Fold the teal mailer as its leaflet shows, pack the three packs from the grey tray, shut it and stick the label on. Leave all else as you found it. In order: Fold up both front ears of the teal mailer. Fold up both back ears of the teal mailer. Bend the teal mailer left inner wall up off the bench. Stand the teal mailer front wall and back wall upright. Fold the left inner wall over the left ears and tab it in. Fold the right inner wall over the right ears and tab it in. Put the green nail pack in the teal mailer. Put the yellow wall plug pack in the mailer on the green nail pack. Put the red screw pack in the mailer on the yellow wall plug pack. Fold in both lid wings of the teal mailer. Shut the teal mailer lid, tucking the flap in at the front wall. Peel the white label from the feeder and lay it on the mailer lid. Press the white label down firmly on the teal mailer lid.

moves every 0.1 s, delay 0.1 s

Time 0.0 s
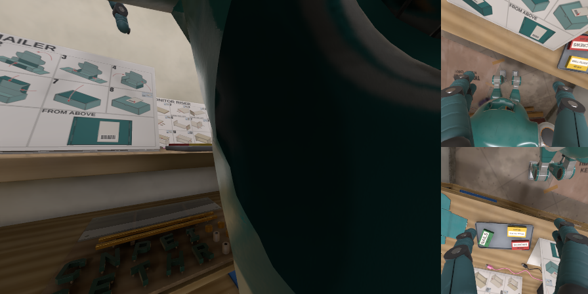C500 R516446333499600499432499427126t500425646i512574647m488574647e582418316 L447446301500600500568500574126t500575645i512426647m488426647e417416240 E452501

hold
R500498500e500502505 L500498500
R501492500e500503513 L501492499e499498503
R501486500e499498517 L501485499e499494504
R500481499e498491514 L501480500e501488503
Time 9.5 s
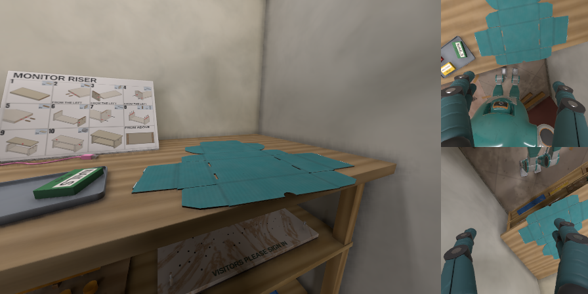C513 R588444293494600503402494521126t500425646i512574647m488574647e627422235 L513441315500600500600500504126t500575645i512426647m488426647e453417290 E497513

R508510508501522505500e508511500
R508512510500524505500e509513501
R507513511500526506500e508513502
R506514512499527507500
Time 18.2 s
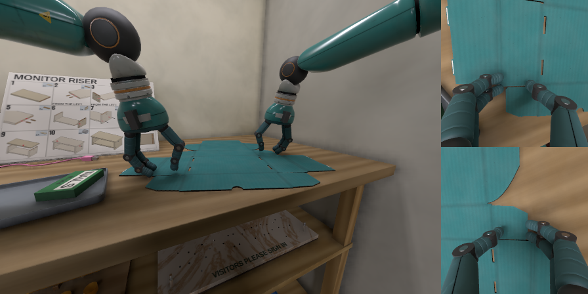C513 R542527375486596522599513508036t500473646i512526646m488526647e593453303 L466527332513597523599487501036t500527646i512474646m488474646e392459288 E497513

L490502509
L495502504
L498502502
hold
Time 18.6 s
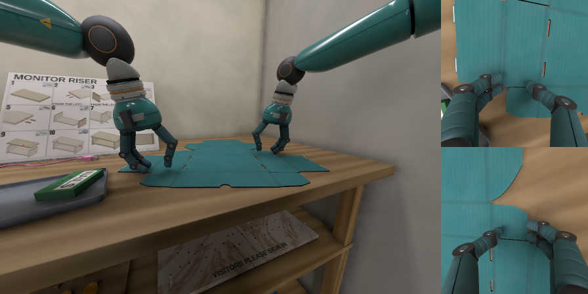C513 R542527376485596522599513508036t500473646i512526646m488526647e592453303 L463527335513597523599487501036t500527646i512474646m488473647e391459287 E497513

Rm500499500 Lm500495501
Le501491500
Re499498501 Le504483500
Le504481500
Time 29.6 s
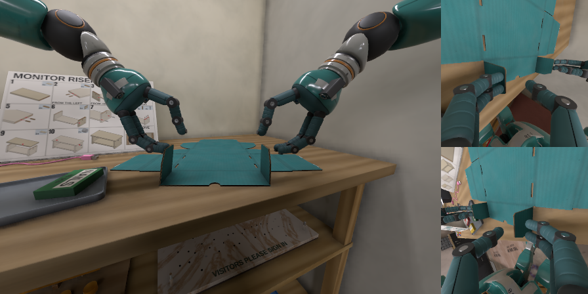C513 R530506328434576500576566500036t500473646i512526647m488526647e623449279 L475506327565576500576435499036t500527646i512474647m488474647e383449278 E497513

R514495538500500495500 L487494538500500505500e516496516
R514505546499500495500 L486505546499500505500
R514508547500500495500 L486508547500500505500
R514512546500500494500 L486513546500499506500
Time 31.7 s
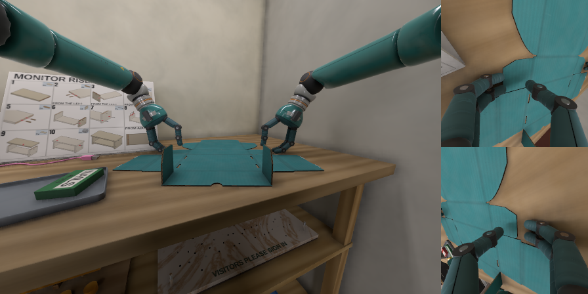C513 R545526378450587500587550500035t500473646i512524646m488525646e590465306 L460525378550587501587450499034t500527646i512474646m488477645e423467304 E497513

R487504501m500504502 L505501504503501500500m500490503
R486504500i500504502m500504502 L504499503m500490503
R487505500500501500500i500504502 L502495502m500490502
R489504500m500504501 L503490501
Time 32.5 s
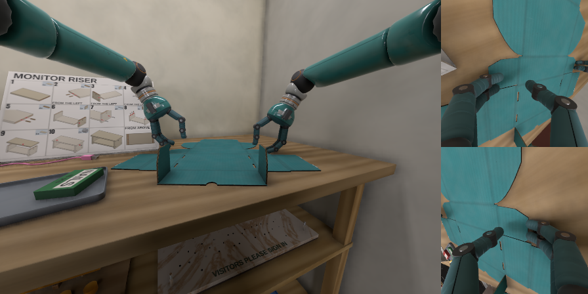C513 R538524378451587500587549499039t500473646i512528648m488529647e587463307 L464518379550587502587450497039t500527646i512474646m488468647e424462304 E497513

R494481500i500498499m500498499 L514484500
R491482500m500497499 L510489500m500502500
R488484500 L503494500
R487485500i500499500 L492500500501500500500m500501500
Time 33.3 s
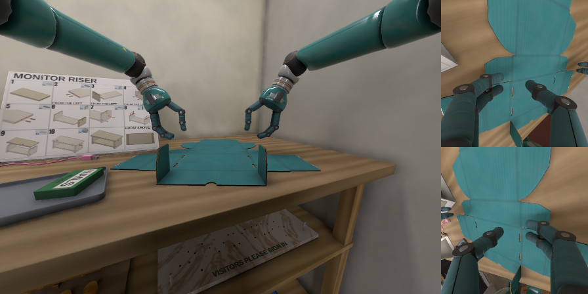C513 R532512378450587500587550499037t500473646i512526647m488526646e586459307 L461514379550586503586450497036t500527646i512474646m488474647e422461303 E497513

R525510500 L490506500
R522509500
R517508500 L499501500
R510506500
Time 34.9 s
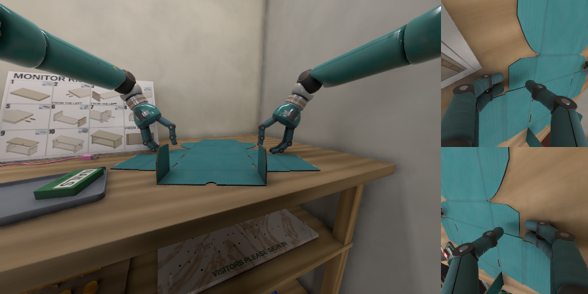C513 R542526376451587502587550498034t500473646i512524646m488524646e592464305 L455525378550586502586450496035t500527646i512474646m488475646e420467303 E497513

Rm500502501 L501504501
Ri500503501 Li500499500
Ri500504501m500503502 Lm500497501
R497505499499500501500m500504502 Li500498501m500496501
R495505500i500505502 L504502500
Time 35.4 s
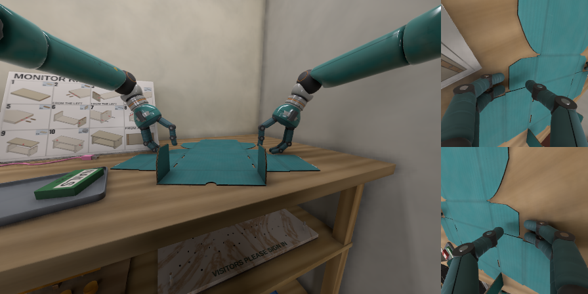C513 R542526376451587502587549498034t500473646i512524646m488524646e592464305 L455526378550586502586450496034t500527646i512475646m488477646e420467303 E497513

R492505500m500505502 L507502500m500495502
R488504500i500505502 L511502500i500498501m500495502e503496501
R486504500 L513502500
R489504500i500505501m500505501 L511502500
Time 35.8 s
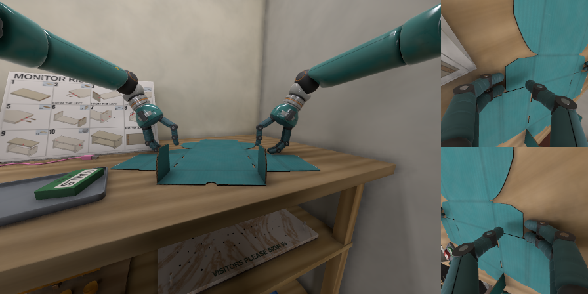C513 R539525376450587501587550497035t500473646i512525647m488525647e591464306 L458525378550587502587450496036t500527646i512474647m488475646e421466303 E497513

R492503500 L506501500i500499500m500496501
R493498500 L506496500499501500500
R494493500e498493500 L506490500498501500500i500501499
R493486500i500499501m500499501 L507483500i500503499m500501500
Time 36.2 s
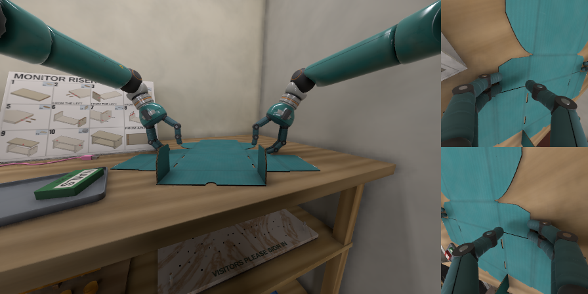C513 R537524376451587501587549497041t500473646i512531647m488531648e590462306 L460524378549587501587451496041t500527646i512470648m488469648e423465304 E497513

R491480499i500497500m500496500 L509479500i500505499m500503500
R487479499i500494499m500494499 L513480499i500507499m500505500
R484481500i500492499m500492499 L516482499i500508498m500506499
R481485500i500490498m500490498 L518485499m500508499
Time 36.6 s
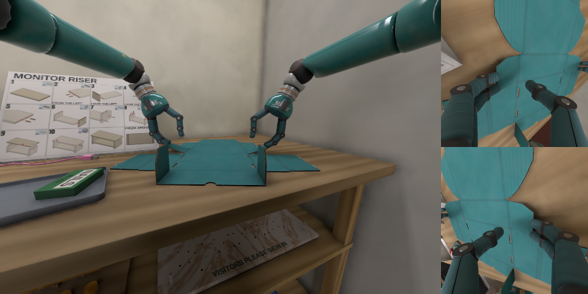C513 R534516377451587501587549497044t500473646i512533648m488533648e588458306 L462515378549587501587451496042t500527646i512472647m488465648e424460304 E497513

R483489500i500489498m500489498 L517490500i500501500m500513498
R494497499i500489498m500489498 L505498500m500514498
R508506499i500492499m500492499 L490507500m500513498
R519510500 L480511501i500499500m500508499
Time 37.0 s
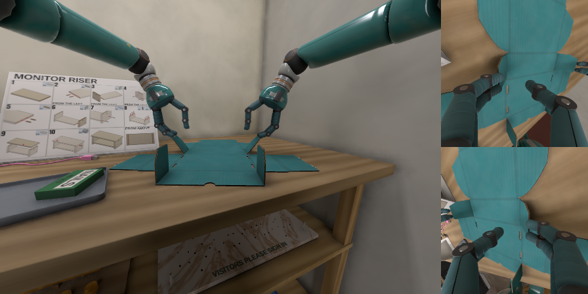C513 R533513376451587501587549497033t500473646i512523646m488523646e588457306 L464512378549587500587451496035t500527646i512475646m488476646e424459304 E497513

R523510500i500499500m500499500 L477511501501500499500m500504499
R521509499i500503501m500504501 L479509501502499499500m500497501
R516508499i500505501 L485507500m500494501
R508505500 L492504500
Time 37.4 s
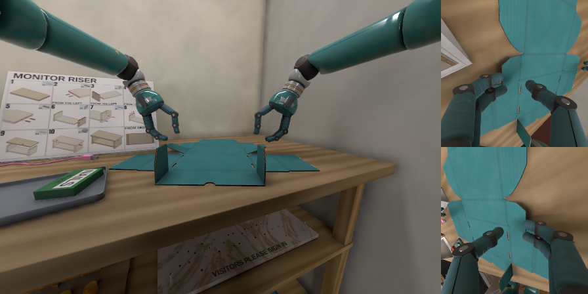C513 R541517376450587501587550497033t500473646i512523646m488523646e593460304 L456516378550587502587450496034t500527646i512474646m488478646e419462303 E497513

Rm500502500
R500500500
hold
R500501500 L500502500
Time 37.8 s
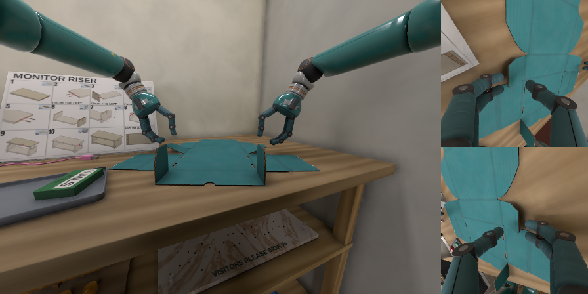C513 R542517376450587501587550497036t500473646i512526647m488526647e593460304 L455517378550587502587450496036t500527646i512474646m488475646e419462303 E497513

R499507500 L500507500
R497514500 L501514500
R494518500e496504502 L503518499
R490518500e494505503 L506518499
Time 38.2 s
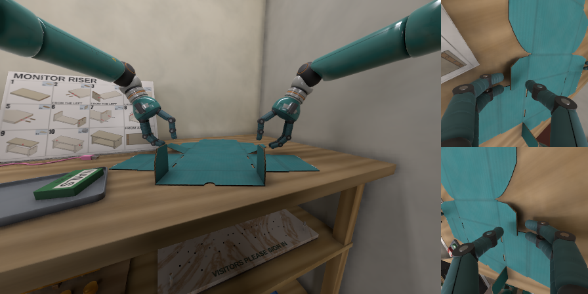C513 R541522376450587501587550497036t500473646i512526647m488526647e592462305 L455522378550587502587450496036t500527646i512474646m488474646e419464303 E497513

R485510500 L513510500499500500500
R481502501 L519501500498500500500
R481492501 L519492500498500500500
R485485500 L515486500498500500500
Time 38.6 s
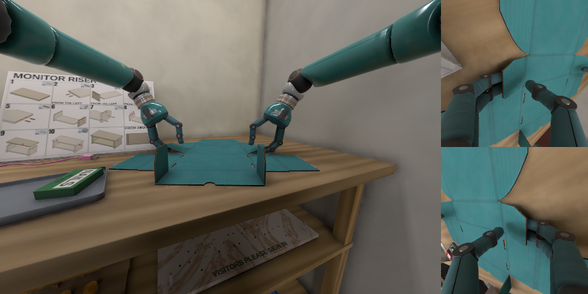C513 R533524376450587501587550497036t500473646i512526647m488526647e588463306 L462523378550587500587450497036t500527646i512474646m488474646e424465304 E497513

R485482500 L515482499
R484483500 L516482499
R481486500 L518486499
R480489500 L521489500
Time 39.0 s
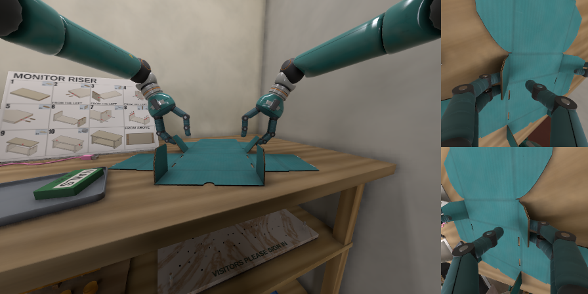C513 R526517376450587501587550497037t500473646i512527647m488527647e584459307 L469516377550587499587450498037t500527646i512473646m488473646e427461305 E497513

R478493501500500501500 L523494500500500499500
R478498501500500503500 L523498499500500497500
R478504501500500506500 L521503499500500494500
R479509500501500509500i500499500m500499500e497511503 L520508500500500491500i500501500
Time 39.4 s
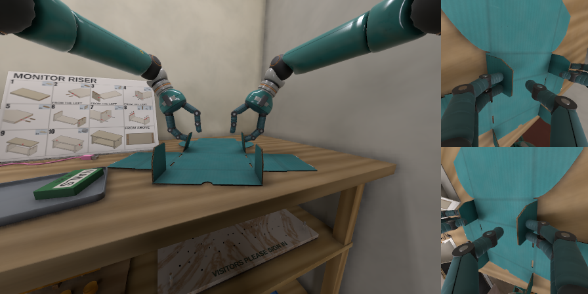C513 R516515377446584501584554497037t500473646i512527647m488527647e579461309 L479515377554584499584446498037t500527646i512473646m488473647e430462305 E497513

R483513500501500510500e501513501 L517513500500500490500m500502500
R487515500500500510500i500498499 L514516500500500490500
R491515500500500508500 L509515500500500492500
R495513501500500505500 L505513500500500495500
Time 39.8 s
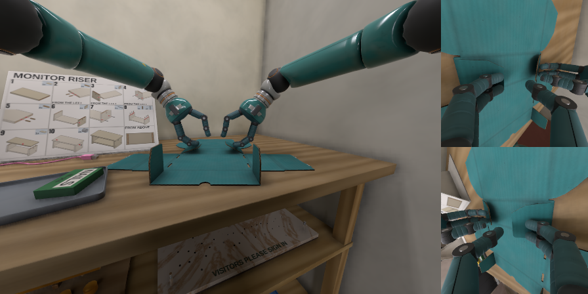C513 R510521377435576501576565498035t500473646i512525646m488525647e580467309 L485520377565576499576435498036t500527646i512474646m488475646e431469305 E497513

R498509500i500501500 L502509500
R499505500500500501500m500501500 L501504500500500499500
R499503500 L501504500i500498501m500498501
Ri500502501
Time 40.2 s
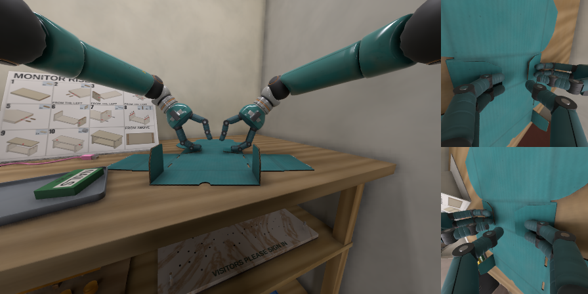C513 R509522377433574502574567498035t500473646i512525646m488525646e579469309 L486522377567575499575433497034t500527646i512475646m488476646e431470306 E497513

Rm500503501 Lm500497501
R499503500 Li500497501m500496501
Ri500503501
Rm500504501 Li500496501m500495501
Ri500503502
Ri500504502 Lm500494501
R499503500t500496500i500508502m500508501 L500503500t500497500i500500501m500499501
R498499499t500493500i500513501m500513501 L497501499t500492498i500504499m500504499
R498495498500499500500i500514501m500514501 L493498498t500482494i500513497m500513497
R500491498i500513501m500513501 L489493498500499500500t500475489i500520493m500520493
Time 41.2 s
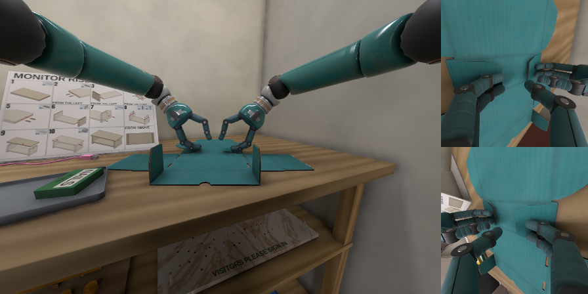C513 R509521377433574501574567498047t500467646i512531647m488532647e580468309 L485521376567575499575433498021t500518643i512480645m488481645e429470305 E497513

R503487497500499500500i500510500m500509500 L487489497t500506502i500497501m500496501
R507486498m500501500 L486488498500499500500e486489497
R512489500i500502499m500495499 L486489499i500488504
R513493500i500499500m500494500 L486490500
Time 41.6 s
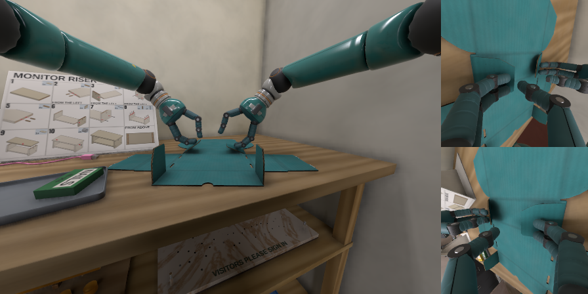C513 R511516376433574501574567499056t500466646i512540647m488539647e583465308 L479517376566575500575434499023t500521644i512480645m488480645e423466304 E497513

R514495500i500497500 L486492500m500498501
R513497499i500495500 L487494500
R513497500i500494500m500499500 L487496499
R513492500 L487498500
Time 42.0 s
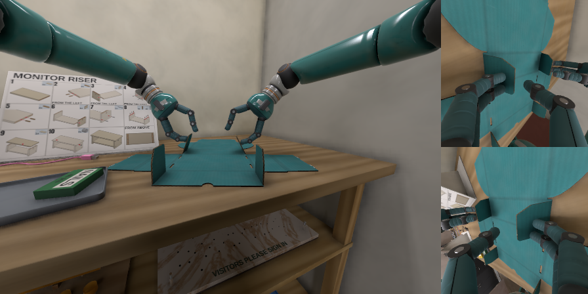C513 R517514376433574501574567499052t500466646i512537647m488534647e586464307 L473514376567575500575433499030t500524645i512477646m488477646e420465303 E497513

R511486499500500499500 L487497500
R505477495500500496500e504480498 L488486499
R497473488500500492500e502472498 L487475498500500501500
R488480478500500486500e500471497 L480479489500500502500
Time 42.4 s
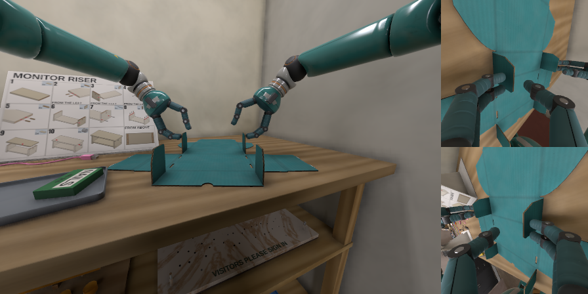C513 R520505373438578501578562499050t500466646i512533647m488534647e589456305 L467508375566575500575434499030t500524645i512477646m488477647e417461302 E497513

R481494471500500482500e495471497 L472492479500500503500
R479501470500500482500e489472499 L465504473500500503500
R479505470500500482500 L462511470500500504500
R480514473501500481500 L461517471499500505500
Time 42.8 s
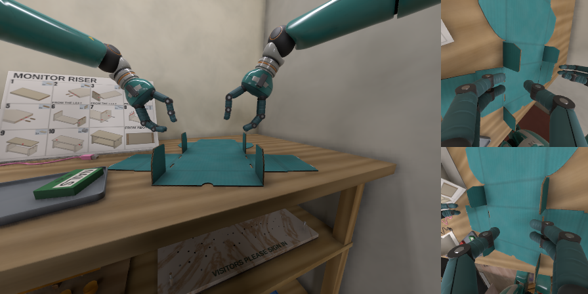C513 R513504362458591501591542499050t500466646i512533647m488534647e585445305 L455507366563578500578437499030t500524645i512477646m488477647e398457292 E497513

R481521476501500481500 L460520473499500506500
R482527480502501481500 L460522477500500507500
R483532482502501482500 L461524479500500507500
R485533484502500484500 L469523484500500506500
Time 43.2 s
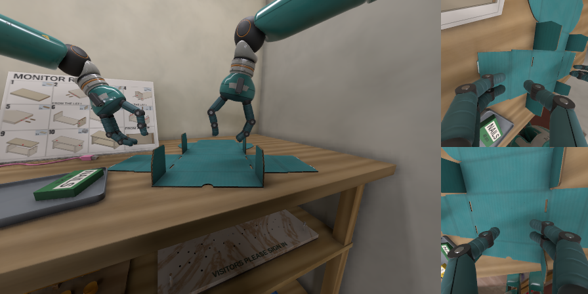C513 R505515351486599503599514499050t500466646i512533647m488534647e571442307 L437517354555584500584445499030t500524645i512477646m488477647e386458282 E497513

R488531486502500486500e466503503 L479521489500500505500e492499492
R493523492501500492500e477503502 L492517495499501503500
R497516497500500497500 L499513499
R500512500 L502509500
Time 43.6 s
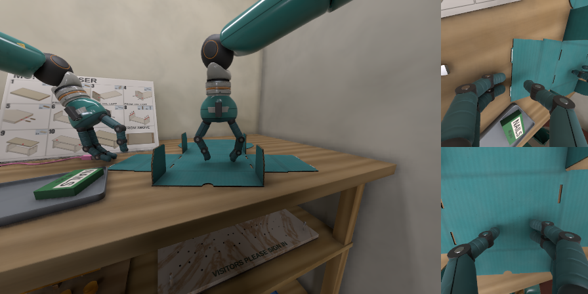C513 R501527347503600505600498499050t500466646i512533647m488534647e561443308 L429525350550587500587450499030t500524645i512477646m488477647e384458280 E497513

R501511500
R501511500 L501504500500500500500
Rt500498501m500499500 L500504501m500498501
hold
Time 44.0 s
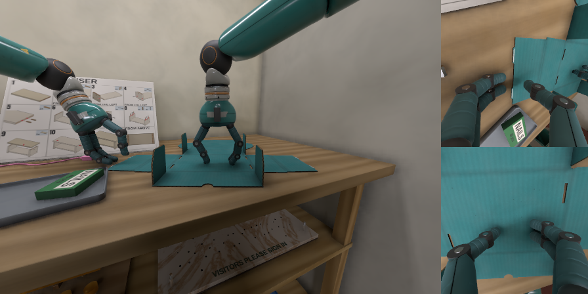C513 R501527347501600505600499499049t500468645i512533647m488534646e561444309 L429526350550587500587450498028t500524645i512479646m488479646e384459280 E497513

Rt500497501 Li500498501m500497501
Rm500498500 L502503501i500497501m500496501
R502511500500500500500t500496501 L504503501m500495501
R502512500500500501500 L508502501
Rt500496502m500498501 L512502501i500497502m500495502
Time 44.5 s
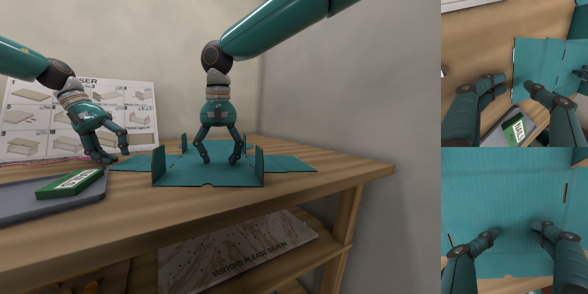C513 R501527347500600506600500499050t500466645i512533647m488533646e562444309 L431526350549587500587451499029t500524645i512478646m488478646e384458281 E497513

R501512500499500500500 L514502502
L512502502i500497501
L510503501
Ri500501500m500499502 L506503501
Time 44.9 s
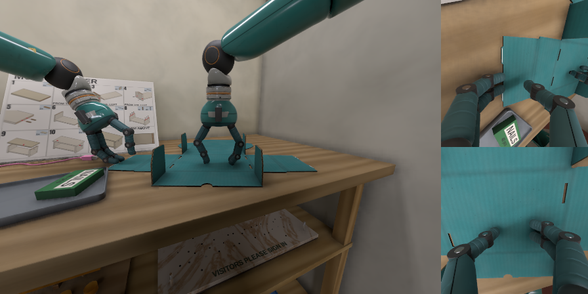C513 R501527347500600505600501499050t500466646i512533647m488533646e562444309 L435525351549587500587451499032t500524645i512475647m488475647e385458282 E497513

Lm500498501
Li500500501m500499501
Li500501500m500500501
L504504501
L505503501
L506501501i500502500m500501501
Rt500496501 L507495501
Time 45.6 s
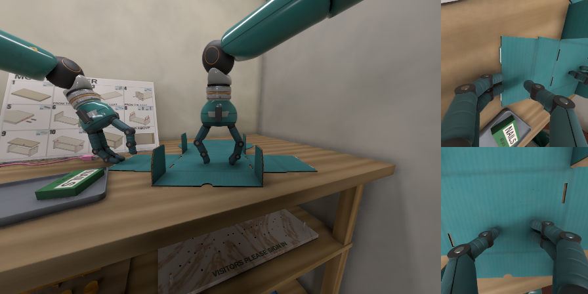C513 R501527347500600505600500499050t500466646i512533647m488533646e562444309 L435525351549587500587451499033t500524645i512475647m488474647e385458282 E497513

L508488501i500503499m500503500
L510482501i500505498m500505499
L512480501i500507498m500507498
L516481501i500509498m500509498
